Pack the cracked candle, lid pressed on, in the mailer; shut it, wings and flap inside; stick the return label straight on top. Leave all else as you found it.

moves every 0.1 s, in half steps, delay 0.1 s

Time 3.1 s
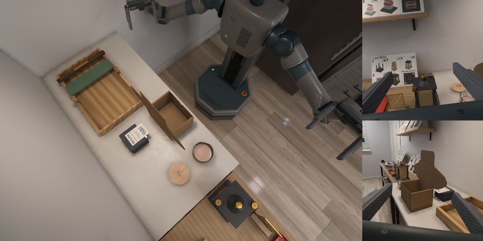C572 R448692439521510403403512480128e463760532 L619662277422515439438496578128e692734334

L347534489515538478500
L371540492512532486500e536390502
L401538497508524494500e529414507
L426534499506518499500e518436506
L439530500504514500500
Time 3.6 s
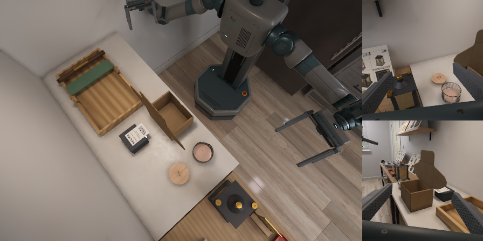C572 R448692439521510403403512480128e463760532 L592669275413530460457495590128e699710333

L444530500505512502500e498464494
L437536496504512500500e461512471
L421546494507514501500e423554448
L404556493508518499500
L381568492510520493500
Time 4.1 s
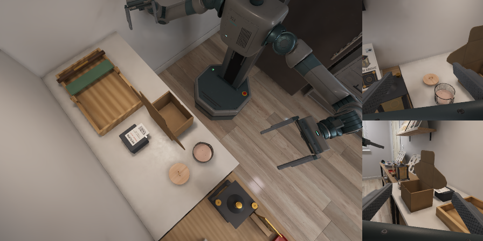C572 R448692440521510403403511480128e463760532 L578677273410532470465491593128e697707331

L365578490511520489500
L355590491510520483500
L350598490509518476500
L352606490507516471500
L354610489505514465500
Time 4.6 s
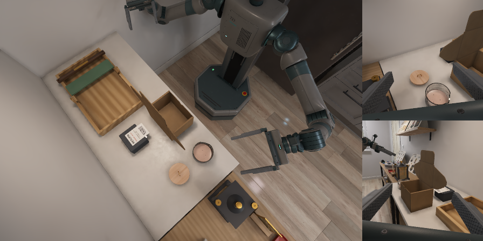C572 R448692439521510403403512480128e463760532 L551694270411543485478486597128e669719317

L360618488501514461500
L366624488499512457500
L376632486494512457500
L385638482490510456500
L395640469488506462500
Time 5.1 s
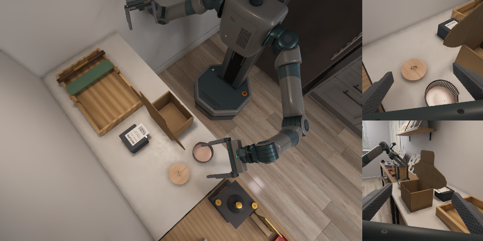C572 R448692440521510403403512480128e463760532 L522719268425566494485491598128e637719311

L400640456488502468500
L419624448492498475500
L442600451494494485500
L468564461
L490534476
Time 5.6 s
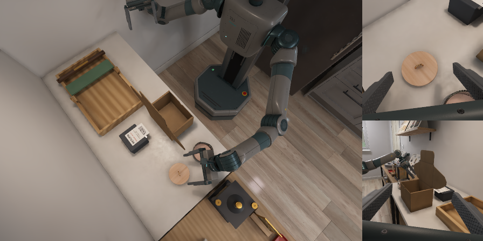C572 R448692440521510403403512480128e463760532 L504744259439579492485499599128e612719312

hold
hold
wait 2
L503498501
hold
L503496503
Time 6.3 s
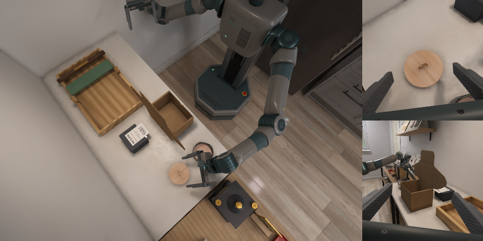C572 R448692440521510403403512480128e463760532 L503748257439579490484500599128e609720313

L505496502
hold
hold
hold
L493512499
L481528497
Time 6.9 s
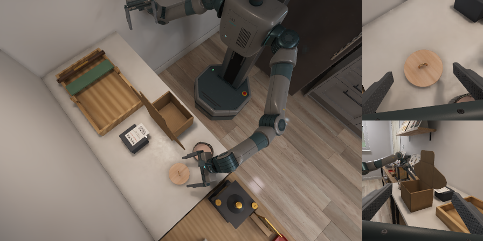C572 R448692440521510403403512480128e463760532 L504747257439579490484500599128e610720313

L463556494
L451574493
L452578494
L459570496
L472552497
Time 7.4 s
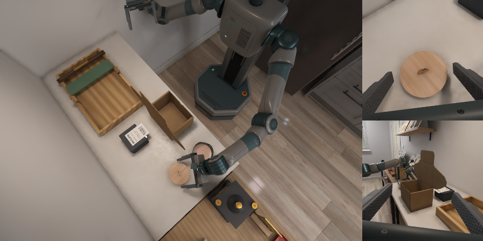C572 R448692440521510403403512480128e463760532 L495759256439579490484500599128e602722315

L481536497
L490520498
hold
hold
L503498501
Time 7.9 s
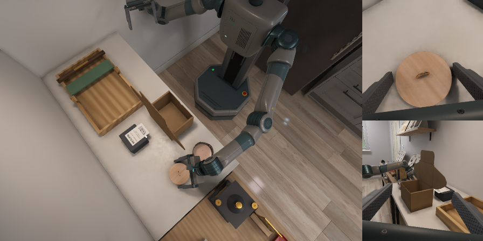C572 R448692440521510403403512480128e463760532 L492766255439579490484500599128e597724317

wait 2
L503498501500500500460
L503498501500500500460
L503498501500500500460
L503498501500500500490
L503494501500500500490
L503486501500500500490
L506462504
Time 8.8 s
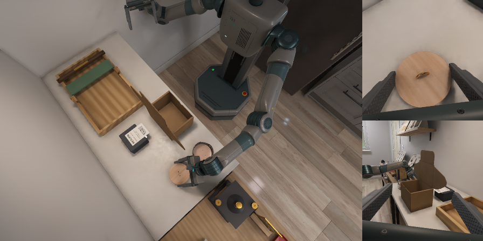C572 R448692440521510403403512480128e463760532 L492766255439579490484500599113e597724317

L512428508
L522398517
L531378526e528464484
L545382539
L566404557
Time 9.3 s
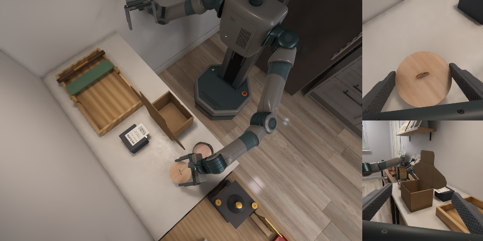C572 R448692440521510403403512480128e463760532 L494752257439579489484501599113e601719315

L587438571
L601470583
L608494589
L607508591
L595512583
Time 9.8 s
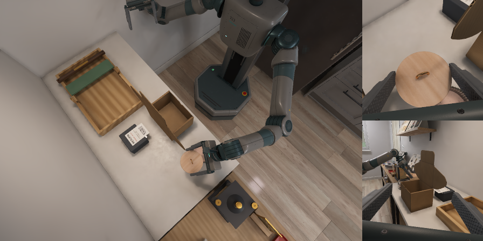C572 R448692440521510403403512480128e463760532 L510740270439578488483501599113e621722311

L576510565
L549506544
L527504523
hold
hold
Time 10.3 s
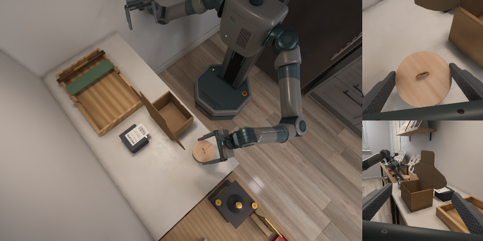C572 R448692440521510403403512480128e463760532 L524741283439579489484501599113e638726312

hold
hold
L505506502501500493500
L506514504502500488500
L506522504502500484500
L503524503502500484500
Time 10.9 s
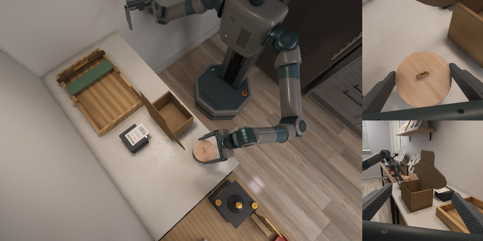C572 R448692440521510403403512480128e463760532 L525743283442581490484500599113e637725312

L501518502501500487500
L496510500501500493500
L491504499
L489504500499500503500
L493506499498500512500
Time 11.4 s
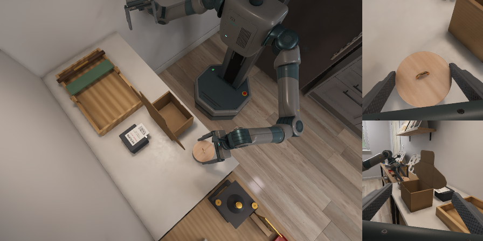C572 R448692440521510403403512480128e463760532 L524746283448585491484500599113e633724312

L498510501496500521500
L500520500498500520500
L503528501
L503524501
hold
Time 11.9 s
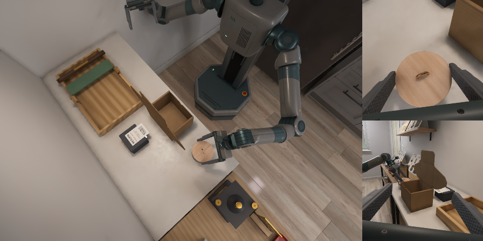C572 R448692440521510403403511480128e463760532 L523748283439578490484500599113e639729313

L500512500
L500502500
L500498500
hold
hold
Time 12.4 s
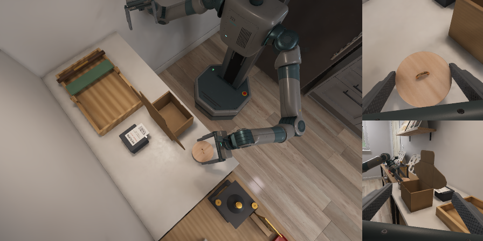C572 R448692440521510403403512480128e463760532 L523749283439579490484500599113e639729313

hold
L503504501501498497515
L505510502501494493500
L510520502502490488500
L515528504504484483500
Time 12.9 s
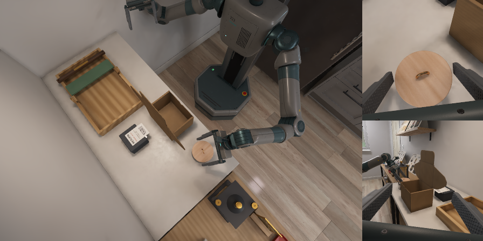C572 R448692440521510403403512480128e463760532 L523750283441580490482500598128e638729313

L519538505506480478500
L521544504506478473500
L519540505505480476500
L515530504505484481500
L511516504
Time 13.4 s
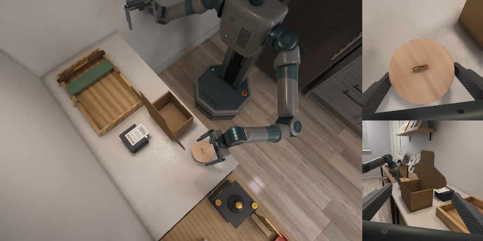C572 R448692440521510403403512480128e463760532 L527758284455588486469500595128e634728313

hold
hold
hold
L501498502500500500460
L501498502500500500460
L501498502500500500460
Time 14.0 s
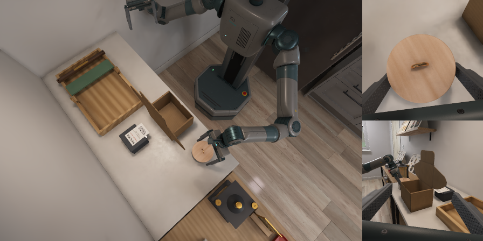C572 R448692440521510403403512480128e463760532 L527759284459590485467500594117e633728313

L502498499500500500490
L502496499500500500490
L502490499500500500490
L501476502
L499436507500496500500
L497392514498492501500
L495354519498486501500
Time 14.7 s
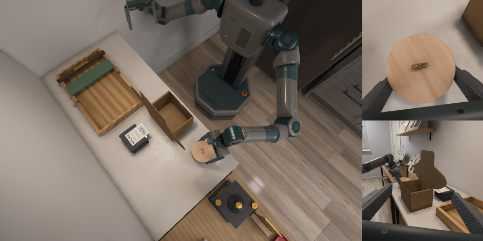C572 R448692439521510403403512480128e463760532 L527757284460590486466500594111e632727312

L491338525499484503500
L479340537501482502500
L464350553501482502500e428410494
L440380574498480501500e421402499
L420412593498480501500e417402505
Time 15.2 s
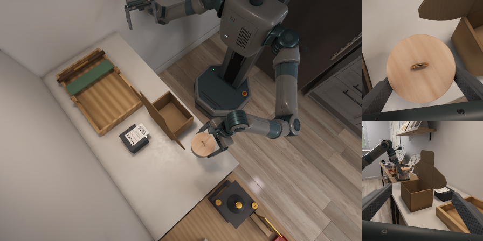C572 R448692440521510403403512480128e463760532 L524727289461590481456500590111e622712310

Re499502498 L405452608498480501500e412416512
L396482612499482503500e400442521
L393502616501484502500
L391510616501484502500e381470538
L393512616501484502500e382466544
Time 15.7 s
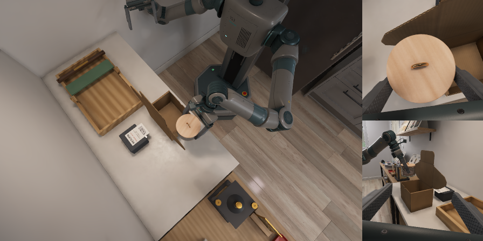C572 R448692440521510403403512480128e463760532 L505718310464590475444501583111e603696312

L396510612499484503500e384468550
L416506593499488503500
L439502570499490503500
L467500540
hold
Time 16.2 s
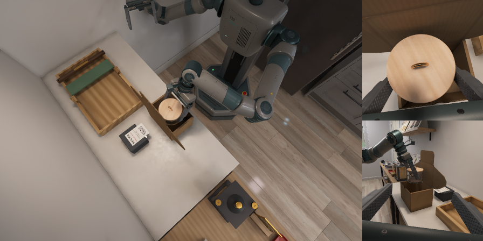C572 R448692440521510403403512480128e464760532 L485720330467590471436501577111e581691321

hold
hold
hold
hold
L498508505
L495524509
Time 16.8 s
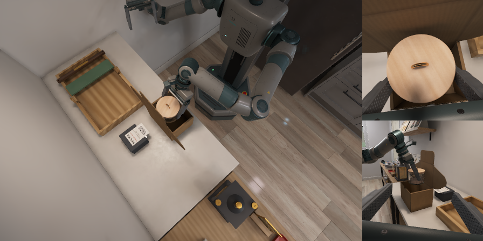C572 R448692440521510403403512480128e464760532 L483721333467590471435500576111e579691323

L496558511
L499584507
L502606504
L504618500
L504620500
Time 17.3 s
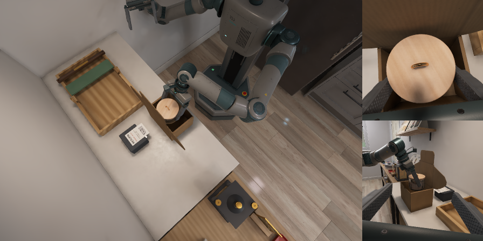C572 R448692440521510403403512480128e464760532 L481733334467590471435500576111e579698322

L505618502
L503594503
L503566503
L503536501
L503518501
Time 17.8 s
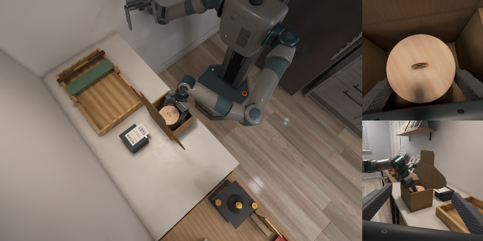C572 R448692440521510403403512480128e464760532 L482756334467590471435500576111e581712322

L504506500
L504500500
hold
hold
L503502501500500500517
hold
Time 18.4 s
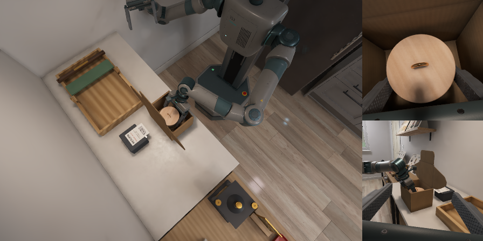C572 R448692440521510403403512480128e464760532 L482758334467590471435500576111e582713322

hold
L502498499
L501492497499500503500
L498482496494500507500
L494466492488500514500
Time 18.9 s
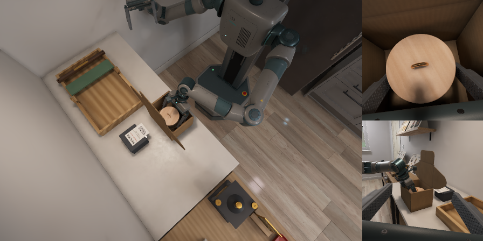C572 R448692440521510403403512480128e464760532 L481758334466590471435500576128e582713322

L489448489483500520500
L487442486480500524500
L489446489483500520500
L492462492487500514500
L497478497
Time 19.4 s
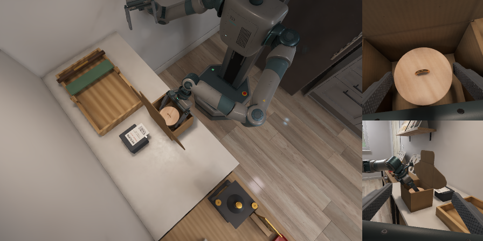C572 R448692440521510403403512480128e464760532 L479749332455581461435500576128e584711321

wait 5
L504498498
hold
hold
L504498498501500502460
L502498499501500502460
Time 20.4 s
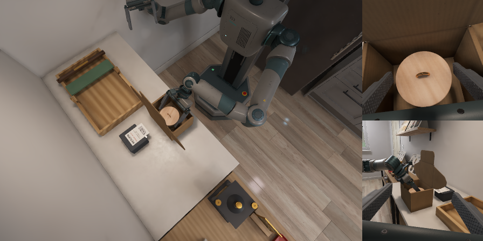C572 R448692440521510403403512480128e464760532 L479748331454579460435501576128e584711320

L502498499500500500460
L502500499500500500490
L502504499500500500490
L504512498501500502490
L502518499
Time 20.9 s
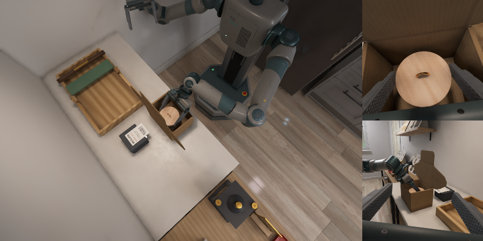C572 R448692440521510403403512480128e464760532 L478748331454579460435500576113e584711320

L502520499
L504516498
L504506498
L504498498
L504494498
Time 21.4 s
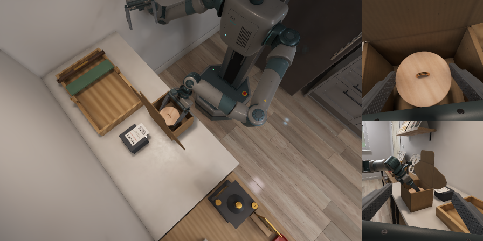C572 R448692440521510403403512480128e464760532 L478747331453578459435500576113e584711320

hold
L502498499
L502500499
hold
hold
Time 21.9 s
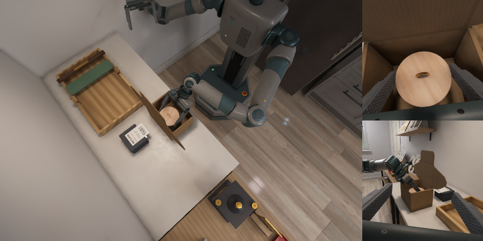C572 R448692440521510403403512480128e464760532 L478747331453579460435500576113e584711320

hold
L504500498500502500515
hold
hold
hold
R510488498503498501500 L503488503
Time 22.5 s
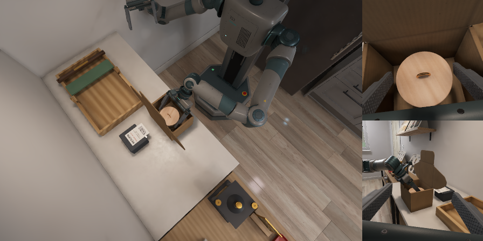C572 R448692440521510403403512480128e464760532 L479748331453579460435500576128e585711320

R519470489507494501500 L503474501
R534444472512488502500 L503448503500502500500
R548420449514480498500e428380509 L509420505502506499500
R555408431515478496500e424346520 L514400507501510497500
R549418422517482493500e433340520 L524400501500518496500
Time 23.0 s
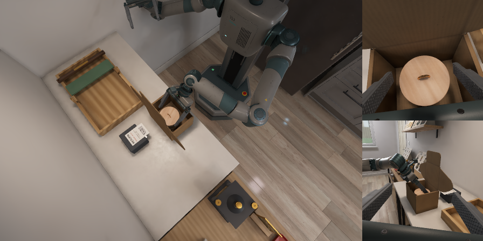C572 R453684434528516405404513473128e457750532 L479739331452579461437500578128e584708320

R540436422518488492500e443362494 L531412491499524494500
R532450421518492492500e450398454 L536422482501528493500e544450481
R528460412518492492500e451420416 L542426476503532492500
R522470395523494492500e451436382 L550424463502538490500
R519482377525496493500e456440356 L559422455502546488500
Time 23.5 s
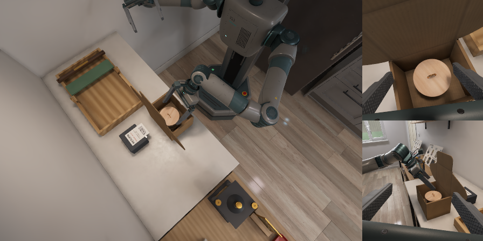C572 R460672418538527412408522467128e444723529 L485722329450581470452502587128e591696317

R513498357533500497500e461438334 L566416441503554486500
R506516341538502503500 L571412428504564483500
R494538333545506513500 L570420414503570481500
R480558332549508523500 L565432403503576481500
R466576345546508532500 L553452395503574481500
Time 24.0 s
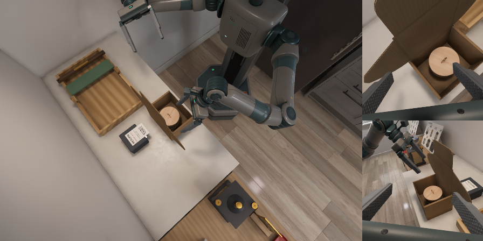C572 R461674388538549421408529473128e437710497 L498706315452587492491504600128e604688312

R455590360543506540500 L543466392503572481500
R443602387546500548500 L531482406502562484500
R435610419556490554500 L522492425499550487500
R440596456558486549500 L513498453499532492500
R459568490553486538500e529424426 L509500475
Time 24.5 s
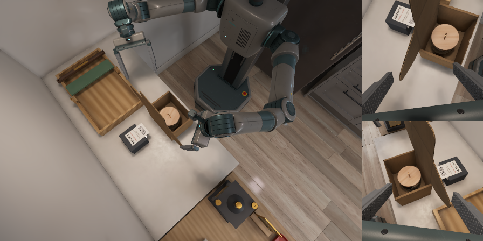C572 R450694363519581444403509479128e441695469 L505701295464592514536500593128e600680315

R475536508539490525500e521440458 L505500491497506497500
hold
hold
hold
hold
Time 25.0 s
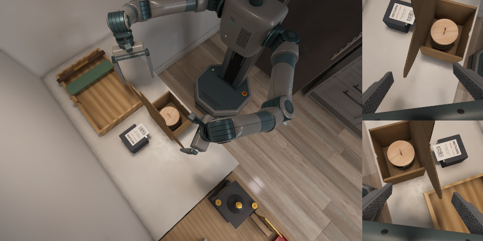C572 R446700363510592463403500474128e444685459 L506701293466593515540500592128e597678316

hold
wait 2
R503496503 L502498504
R504496505 L501498506
hold
hold
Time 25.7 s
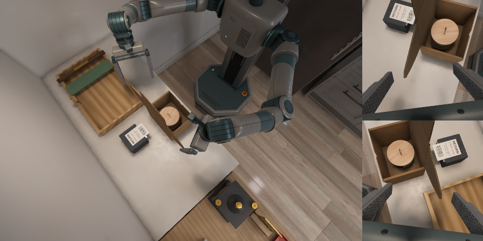C572 R446700363510593463403500475128e444685459 L506701293466593515540500592128e597678316

R503498501
R503498501
L503498501
R503500501 L501500502
R501510497 L499508503
R501524493 L494520507
R504544485 L487540510
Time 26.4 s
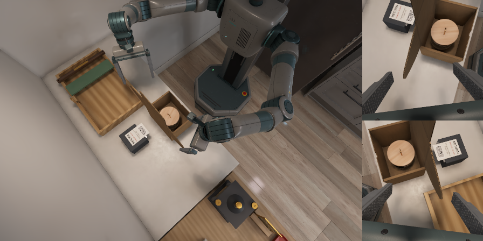C572 R446701363510593463403500475128e444685459 L505702294466593515540500592128e597678316

R506556478 L481552511
R507554480 L481552511
R506544482 L485540511501500502500
L492522508
R504510498
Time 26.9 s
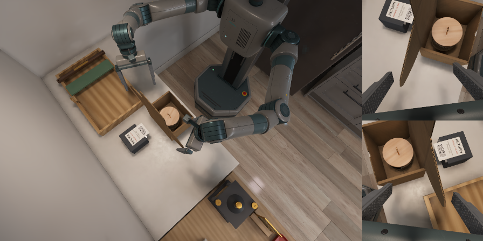C572 R447711359510593464403500475128e444690458 L502711295466593515540500592128e596684315

hold
hold
hold
hold
R503498501501502502460 L502498504500500500460
R503498501501502502460 L503498503500500500460
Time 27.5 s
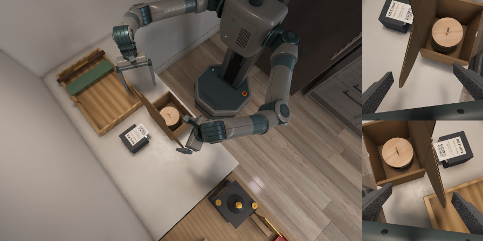C572 R447712359510593463403500475127e444691458 L501712295465593515540500592124e597685315

R503498501500500500460 L503498503500500500460
R501498502500500500460 L503498501500500500460
R501498502500500500460 L501498502500500500460
R501498502500500500460 L502498504500500500460
R503496503500500500466 L502498504500500500472
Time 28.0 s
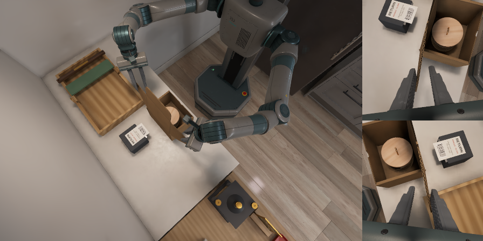C572 R447712359509593464403500475020e444691458 L501712295465593515540500592014e597685315

hold
hold
R501502506502510499500 L507504501501490497500
R508502508502522499500 L510504509501478497500
R521502508502538499500 L514504522502460499500
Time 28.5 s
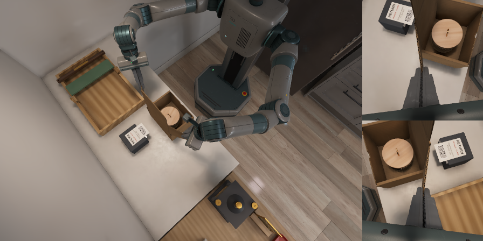C572 R448711359509593463403499475002e445691457 L501711296465592514540501592002e596685315

R534502509502556499500 L515504535502444499500
R544502507501568497500 L514504544502432499500
R551502502501574497500 L511504550504428498500
R552502495501576497500e514476468 L505504552503426497500
R552500489501576497500e520458461 L499504553503426497500
